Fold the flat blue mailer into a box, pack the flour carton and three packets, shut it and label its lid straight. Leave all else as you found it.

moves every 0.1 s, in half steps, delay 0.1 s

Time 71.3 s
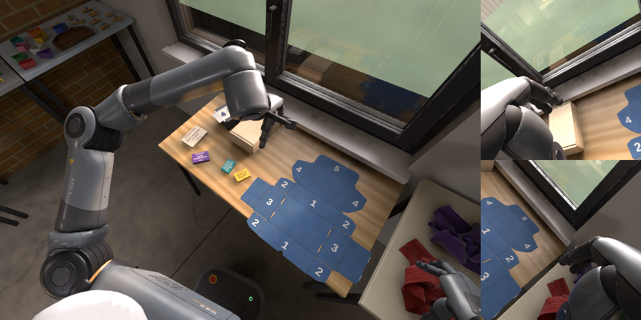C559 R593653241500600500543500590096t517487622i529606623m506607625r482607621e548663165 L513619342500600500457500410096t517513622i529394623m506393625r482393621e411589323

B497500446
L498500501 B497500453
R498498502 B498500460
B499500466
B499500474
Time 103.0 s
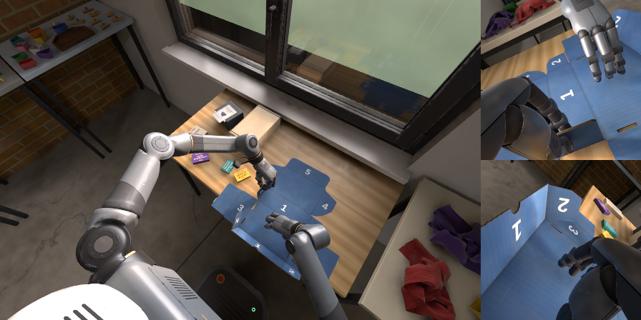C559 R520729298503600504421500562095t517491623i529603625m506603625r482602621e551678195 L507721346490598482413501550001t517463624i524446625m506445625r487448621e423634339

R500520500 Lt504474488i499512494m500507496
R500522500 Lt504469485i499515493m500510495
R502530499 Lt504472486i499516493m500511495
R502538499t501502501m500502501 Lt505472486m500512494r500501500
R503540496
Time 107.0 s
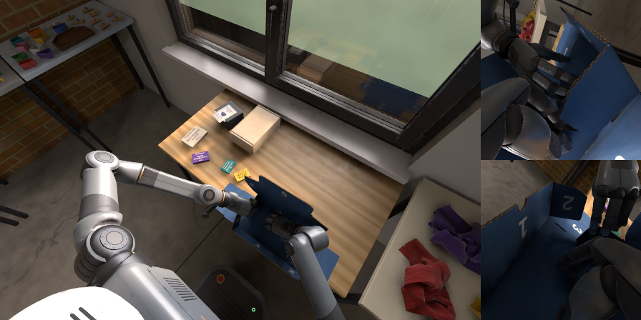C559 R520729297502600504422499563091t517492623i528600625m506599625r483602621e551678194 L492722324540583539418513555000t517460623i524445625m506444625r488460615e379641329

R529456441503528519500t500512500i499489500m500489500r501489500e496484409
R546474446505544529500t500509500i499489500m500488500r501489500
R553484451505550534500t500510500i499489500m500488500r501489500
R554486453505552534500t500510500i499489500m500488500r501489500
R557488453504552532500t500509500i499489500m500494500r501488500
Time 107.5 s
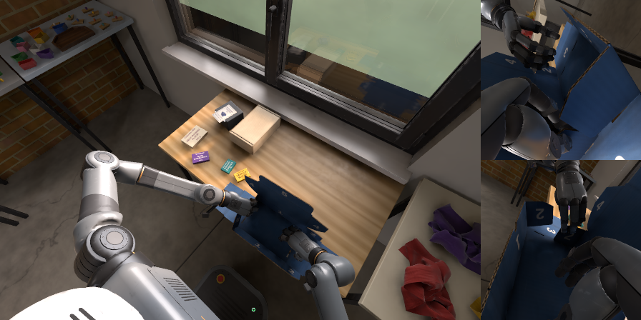C559 R529719282482598511450481584055t517509624i527582625m506579625r484583621e549673171 L492722324540583539418513556000t517460623i524445625m506444625r488460615e379641329

R557490458504552532500t500509500i500495500m500495500r500495500
R548494472506552533500t500499500m500499500r501494500
R538496482506552533500t501510498i499492498m500494498
R534498486505550534500t500501500i500497500m500499500e442514461
R533500489504550532500t500504500i500499500
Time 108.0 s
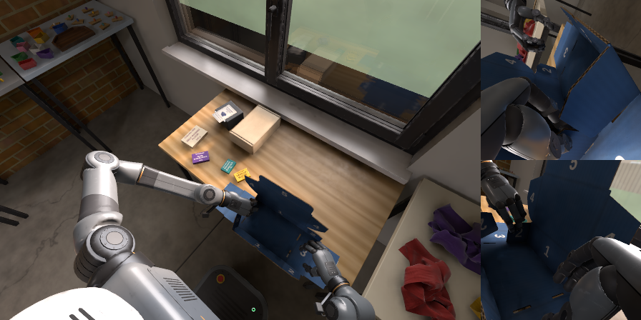C559 R540716273463588530503469595035t517520623i526571624m506571624r485573621e538670152 L492722324540583539418513555000t517460623i524445625m506444625r488460615e379641329

R534502491505552531500t500508499i500497500m500499500
R532500492505552531500t500502500i500501500m500501500
R531500495506550533500
R530502502506550533500
R539502518505550531500
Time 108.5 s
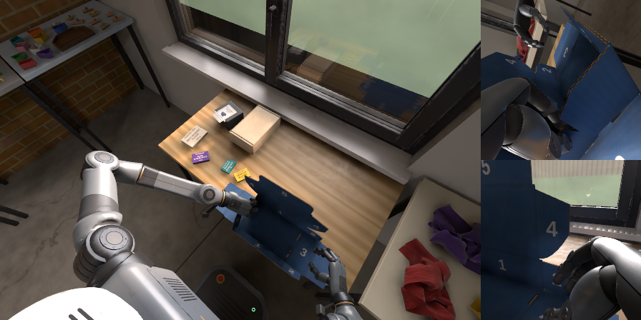C559 R549715272458573554555473579032t517523624i526571625m506572624r485572621e520677145 L492722324540583539418513555000t517460623i524445625m506444625r488460615e379641329

R547500532504550532500
R551500548505550534500
R546502552506548531500
R530502538503530519500
hold
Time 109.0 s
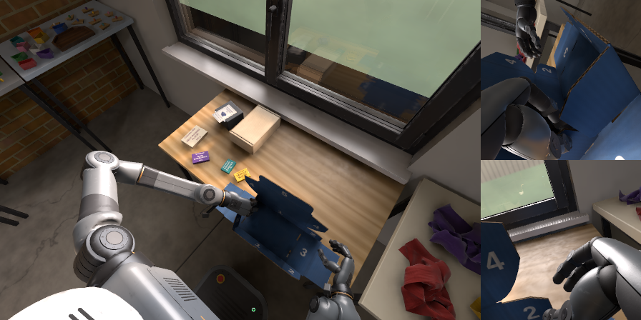C559 R561714281467558575589492545033t517522624i526572625m506572625r485572621e498694163 L492722324540583539418513556000t517460623i524445625m506444625r488460615e379641329

hold
hold
hold
hold
R503504505
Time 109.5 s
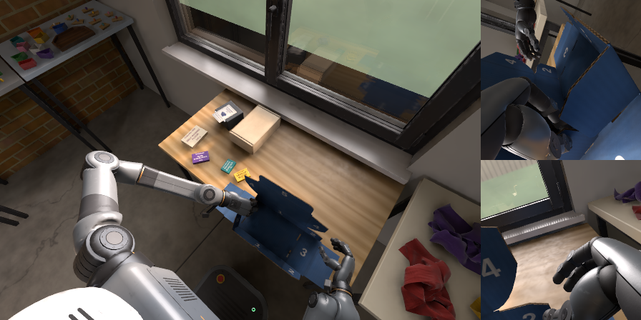C559 R561714282468558575590492544033t517522624i526572625m506572625r485572621e495695167 L492722324540583539418513556000t517460623i524445625m506444625r488460615e379641329

R504504507
hold
hold
hold
R478520535516490496500t500501500r500498500
R454536566531478495500t500507499i500497500m500498500r501494500
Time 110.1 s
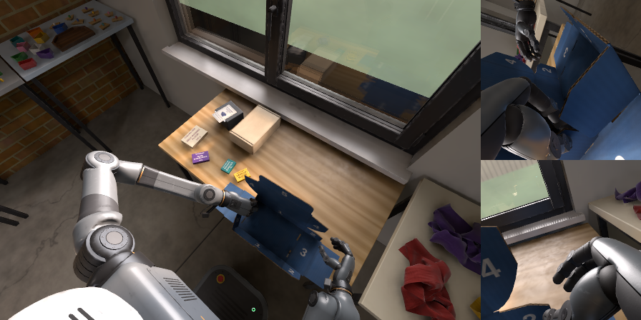C559 R561714283468558575590492544033t517522624i526572625m506572625r485572621e496695167 L492722324540583539418513556000t517460623i524445625m506444625r488460615e379641329

R455534563528472501500t500502500i500498500r500497500
R467522545517468507500t500504500i500495500m500495500r500496500e626470480
R474518537509464509500i500498500m500499500e637458492
R480516534507464508500t501513497i499493498m500496499e604472519
R481512533506462506500t500501500i500498500m500498500e553496544
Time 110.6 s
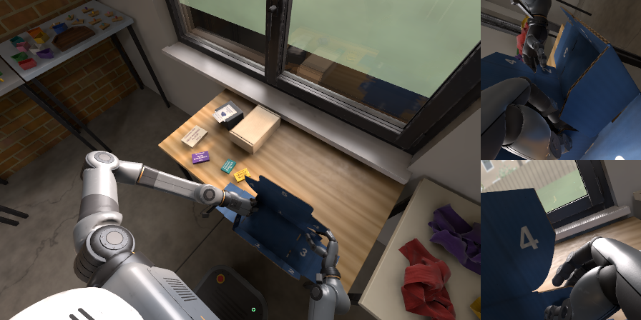C559 R549720296447542574575482564025t517527624i525568625m506569625r486567621e521690164 L492722324540583539418513555000t517460623i524445625m506444625r488460615e379641329

R480508531506464506500t500504499i500497500m500498500r500496500
R488502520t499495501i500503501m500500501r500498500
R497502506501494502500t499501501i500497500m500495500r501494500
R501502502500498500500i500496500r501494500
Rt500503500m500495500r501494500
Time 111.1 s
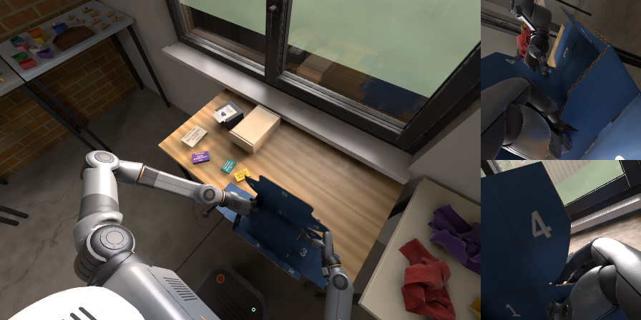C559 R544721301430536561559482579019t517530623i525565624m506566625r486563621e528690173 L492722324540583539418513556000t517460623i524445625m506444625r488460615e379641329

R502502504t500505500i500496500m500495500r501494499
Ri500496500m500495500r501494499
Rt500504500i500496500m500495500r500494500
Rt500504500i500496500m500495500
Rt500504500i500496500m500495500
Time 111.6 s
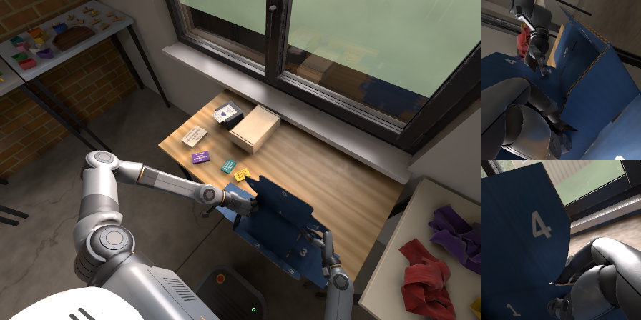C559 R544721301429536561559482579006t517536624i525558624m506557625r487553621e528690173 L492722324540583539418513556000t517460623i524445625m506444625r488460615e379641329

Rt500504500i500495500m500495500
Rt501504498i500498499m500499499r500498499
Rt502516493i499492496m500496497r500496498
Rt504527487i499486493m500493495r500495498
Rt504530485i499483492m500492495
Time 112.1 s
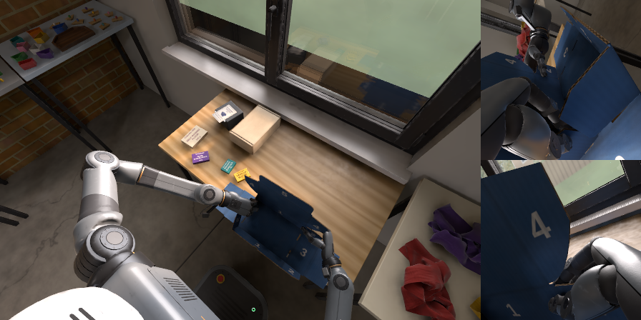C559 R544721301429536561559482579000t517539623i524555624m506554624r487551621e528690173 L492722324540583539418513556000t517460623i524445625m506444625r488460615e379641329

Rt504528486i499484493m500492496
Rr500495498
hold
hold
hold
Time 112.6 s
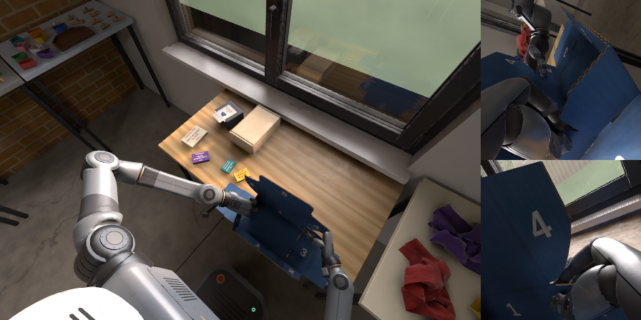C559 R544721301430536561559482579000t517540622i524555624m506553624r487550621e528690173 L492722324540583539418513556000t517460623i524445625m506444625r488460615e379641329

hold
R504502500
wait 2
R504502495498506501500 L504520512t501491497i499507497m500505498
R504502491499510498500 L508520514t502481493i499512495m500508497
R500510491506506485500 L507520512t504472487i499518492m500511495
R499518494513498475500 Lt504472486
R496528493517496468500
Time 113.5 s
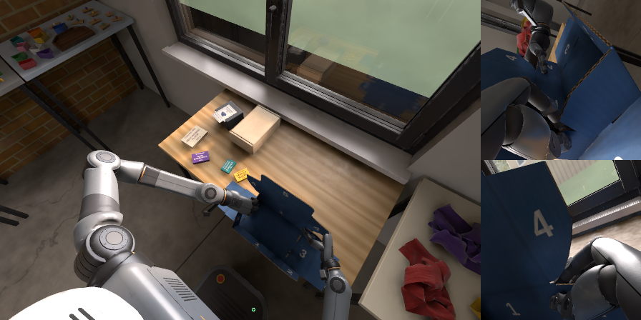C559 R544721300434538565561477576000t517541622i524555624m506553624r487550621e525691171 L493722325540583539418513556000t516458622i524446625m506443625r488459616e380641330

R493534492516496466500t503526487i498481491 Lt503479490i499514494m500509496r500495503
R493540492515494465500t500523489i498478490r500498499 Lt501493498i500505499m500503499r500498501
R493542492512494468500t500523488i498478491 Lt500501500i500499500m500499500r500499500
R494538494506496481500 Lt500502500i500499500m500499500r500498500
Rt497517490 L500514504t500499500i500501500m500501500r500499501
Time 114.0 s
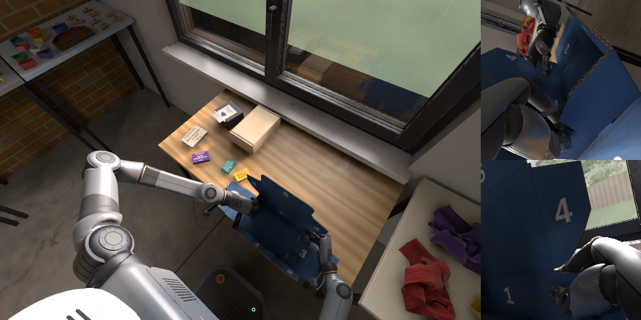C559 R544724299444544570547447571000t524550619i525564626m506555625r487547620e515696175 L493722325540583538418513556000t516459623i524444625m506442626r488460615e380641330

R495528496496498497500 L490488499t501500500i500501500m500501500r500497502
L480458493t500503500i500498499m500497499r500494502
L472440490496496497500t501511500i501488499m500492498r498481504
R497526495 L464444492494492494500t501518500i501485499m500487498r498478504
L466468496491490491500t500520501i502483500m500486500r498477504
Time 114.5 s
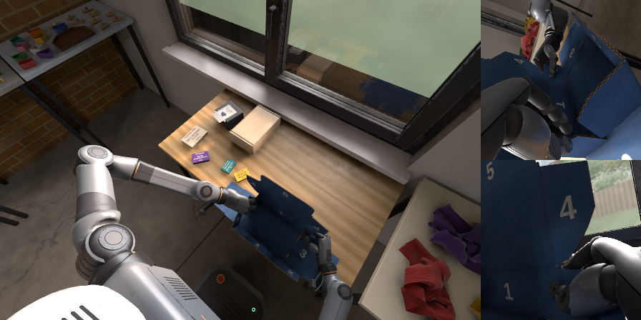C559 R544725299445544571545444570000t526552618i525565627m506555625r487547620e514696176 L489715324539584538417514554007t516463623i525441625m506438625r487453617e376633329

L474488503490490490500t500519500i502484500m500485500r498479502
L476500506490490490500t500518500i502483500m500483500r498479501
L477500508493490490500t500518500i502483500m500482500r498477501
L475500509493488490500t500516501i501484500m500482500
L475498509492488489500t500511501i501488500m500486500r498483500
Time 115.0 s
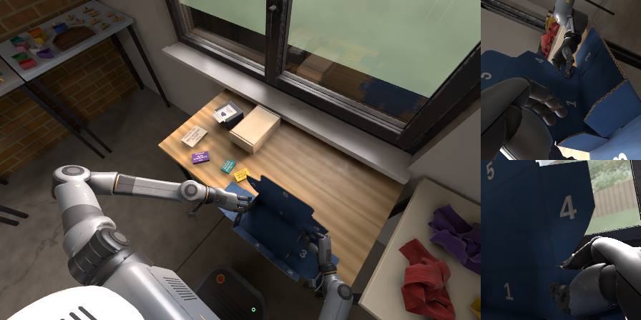C559 R544725299445544571545444570000t526552618i525565627m506555625r487547620e514696176 L481710324543583535415526545063t517493623i527413625m506413625r484416621e360641315

R496526497494500501500 L471498509491486487500t500509500i501492500
R496526497492500502500 L458500511486480483500i500495500
R498526496491500505500 L448500512483476477500
R499524498491500505500 L435510515482472476500
R499524498489500506500 L424528514479470473500
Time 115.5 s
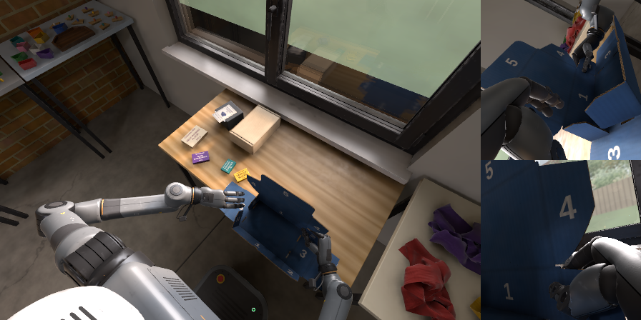C559 R544725299444545570546446571000t526552618i525565627m506555625r487547620e515696175 L470709325551580532414543528091t516507624i529399625m506399625r483400621e348655291

R499524498488498507500 L417550511478468471500
R499524498488498507500 L418570508478468471500
L423584505479470473500e547554381
R496524497492500502500 L427588503479472475500
L427588503479474475500
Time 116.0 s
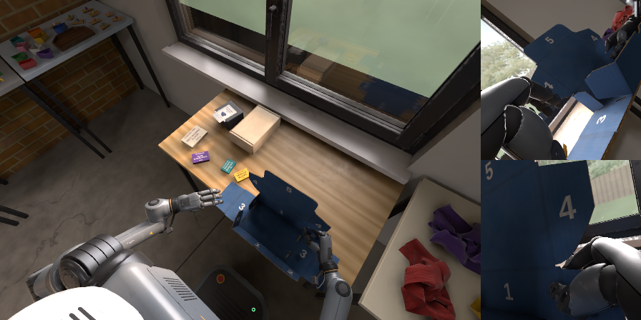C559 R544725299442546568548452573000t526552618i525565627m506555625r487547620e518695175 L448722328561572533426566494091t516507624i529399625m506399625r483399621e351670251

L427588503479474475500
L442570502485478481500
L471536502493488490500
hold
hold
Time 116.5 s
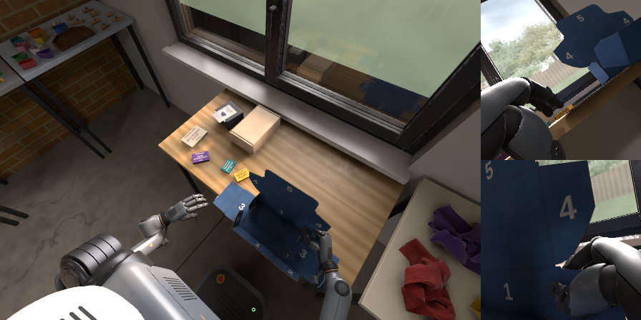C559 R544725300442546567549453574000t526552618i525565627m506555625r487547620e518695174 L432740328568564536444577470091t516507624i529399625m506399625r483399621e361678241

hold
hold
hold
L502500499
hold
L502500499
